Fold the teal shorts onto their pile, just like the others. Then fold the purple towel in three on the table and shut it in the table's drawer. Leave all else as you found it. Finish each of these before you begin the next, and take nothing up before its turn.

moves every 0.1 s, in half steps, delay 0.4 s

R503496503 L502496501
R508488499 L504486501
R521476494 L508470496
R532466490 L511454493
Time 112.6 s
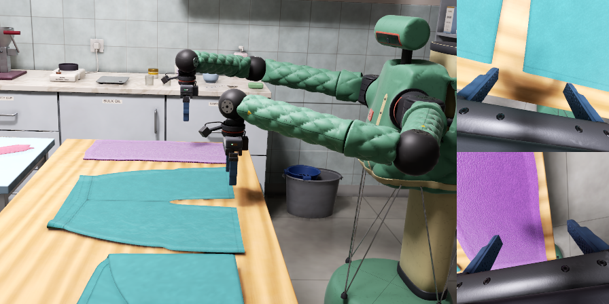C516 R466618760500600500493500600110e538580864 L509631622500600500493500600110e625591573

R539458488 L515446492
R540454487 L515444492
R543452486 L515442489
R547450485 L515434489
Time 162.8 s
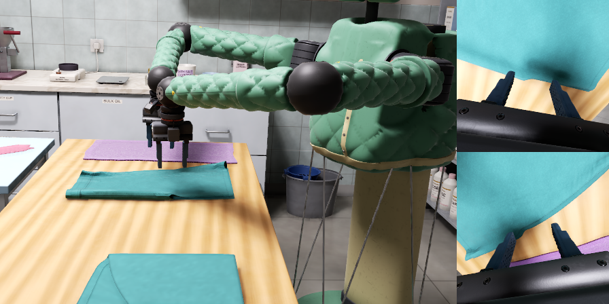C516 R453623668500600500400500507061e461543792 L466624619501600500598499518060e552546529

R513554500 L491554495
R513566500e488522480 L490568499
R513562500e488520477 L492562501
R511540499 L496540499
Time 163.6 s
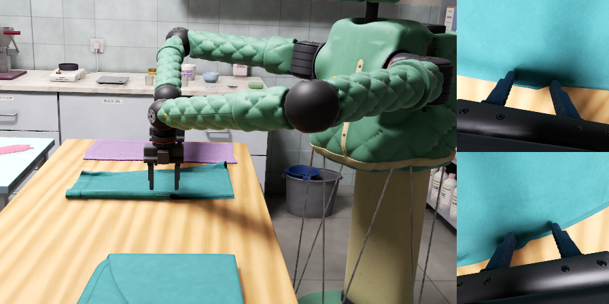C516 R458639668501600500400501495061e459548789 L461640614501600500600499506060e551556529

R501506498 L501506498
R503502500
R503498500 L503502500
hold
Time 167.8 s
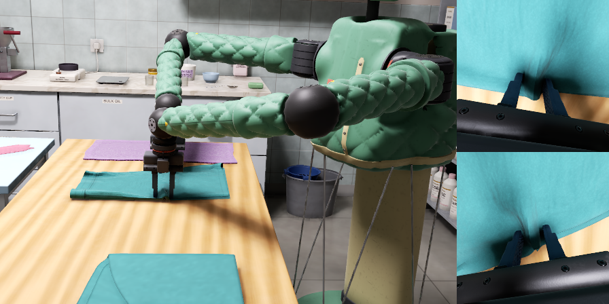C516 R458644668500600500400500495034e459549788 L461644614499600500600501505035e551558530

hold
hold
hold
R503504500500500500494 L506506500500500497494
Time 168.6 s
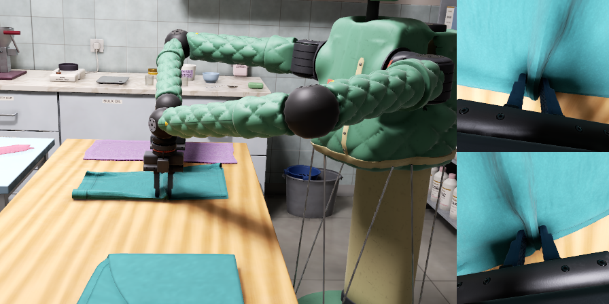C516 R458644668500600500400500495019e459549788 L461644614499600500600501506019e550558530

R502504501500500500491 L504508498501500498491
R503504500500500500494 L504506498501500498493
R503504500500500500494 L506506500500500500493
L504508498500500500493
L504508498500500497495
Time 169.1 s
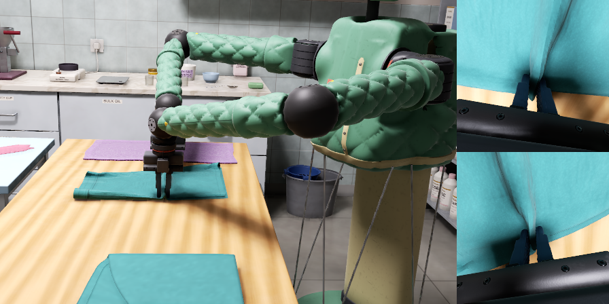C516 R458644668500600500400500495012e459549788 L461644614500600500600500505014e550558530

L504506498500500497495
L504506498500500500500
hold
hold
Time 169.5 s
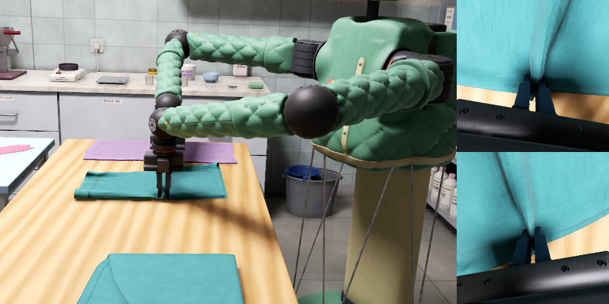C516 R458644668500600499400500495007e459549788 L461644614499600500600501505010e550558530

hold
hold
hold
hold
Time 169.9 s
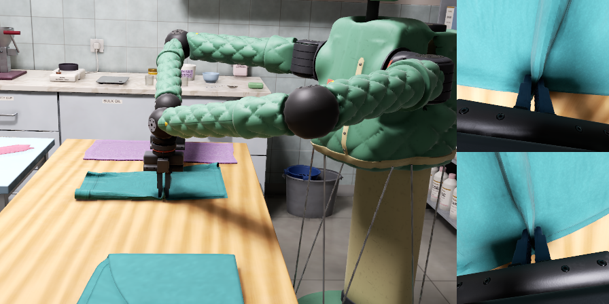C516 R458644668500600499400500495007e459549788 L461644614500600500600500505008e550559530

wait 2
R504500501 L504504498
R504496501 L504500498
R503488500 L504490498
R503478500 L503480500
R504468501 L503470500
R504462501 L503462500
R503456500 L503454500
R503452500 L503452500
R503446500e500480497 L503446500e498474506
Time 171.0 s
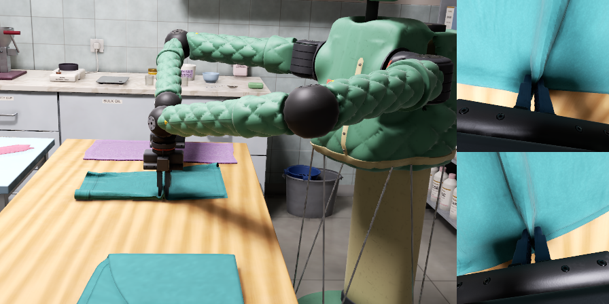C516 R458642668500600499400500495007e459549789 L461642614500600500600500505007e551558529

R503444500 L504444501
R503440500 L503438500
R503438500 L503438500
R503434500 L501436498
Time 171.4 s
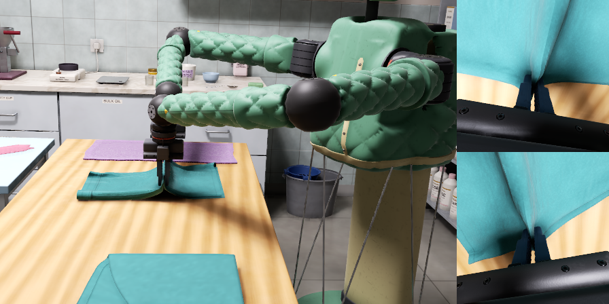C516 R458633668500600499400500495007e460547791 L461634614500600500600500505007e551554529

R503434500 L501434498e499470504
R503430500e501476496 L504430498
R503430500 L503430500
R503430500 L503430500
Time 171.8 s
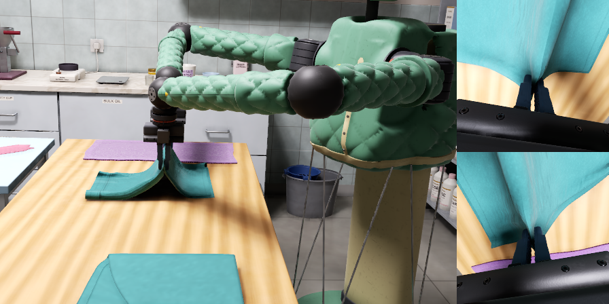C516 R458621668500600499400500495007e462542793 L461621614500600500600500505007e552546528

R503434500 L504432498
R501430498 L503430500
R503434500e499478492 L503434500
R503436500e499478492 L503436500
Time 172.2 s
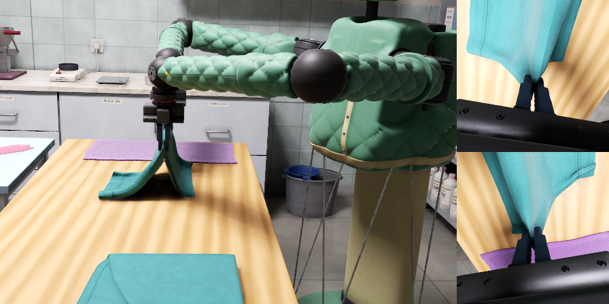C516 R458606668500600499400500495007e463537794 L461607614500600500600500505007e553538528

R503436500e499478492 L504438498
R504442498 L504442498
R503446497503498500500 L503444497500498500500e498476509
R498448493502496501500 L504448493500496500500
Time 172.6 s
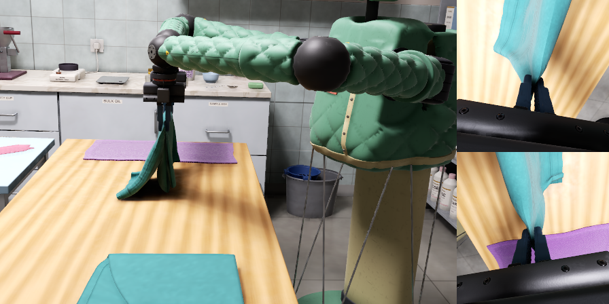C516 R458593668500600499400500495007e464533795 L461593614500600500600500505007e554532528

R495452488500494500500 L507454488500494500500
R493458484500492500500 L509460484500492500500
R490464478500490500500 L510464479500490500500
R486472473500488500500 L512470476500486500500
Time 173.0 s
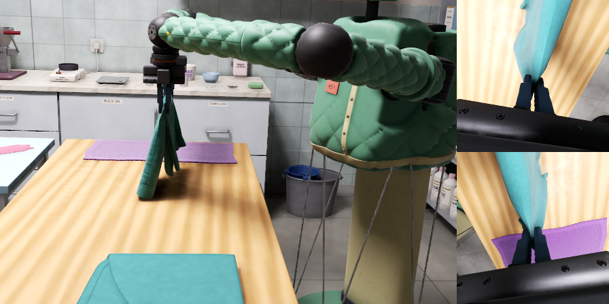C516 R458580668500600500400500494007e464528794 L461581613500600500600500506007e555525529

R485478469500486500500 L513478475500484500500
R483486465502482501500e481488458 L514486470500484500500
R481492460502480501500e480486455 L516490466500482500500
R480494455500480500500 L517494464500480500500
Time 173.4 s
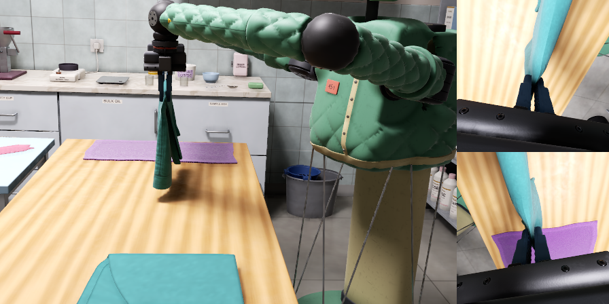C516 R456572665500600500401500488007e463525790 L462572610500600500599500512007e558521528

R477496452500478500500 L518496463500478500500e516500487
R474496450499476502500 L518498463500476500500
R475496445499476502500 L518496463500476500500
R474496441500476500500 L518496460498474499500
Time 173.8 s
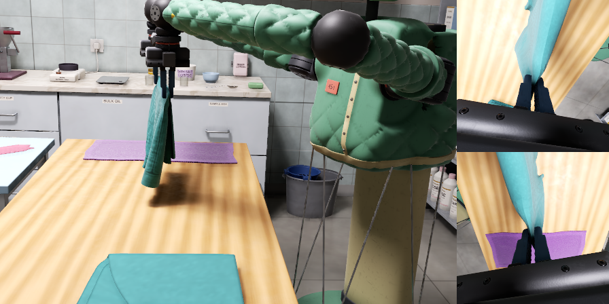C516 R451569657500600500403500476007e460522783 L464569604500600500597500524007e563520524

R473496438500474500500e477498428 L518496460498474499500
R475496437499472502500e480496428 L518496460500474500500
R476496435500472503500e481496424 L518494463499472502500
R474496431500472503500 L518494463499472502500
